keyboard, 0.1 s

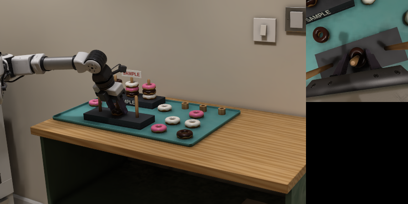R -155 576 1800, 27 90 34, 78 0 -62, 49. Camera 624, -1 29 96, 100 5 0

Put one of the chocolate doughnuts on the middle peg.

> z19
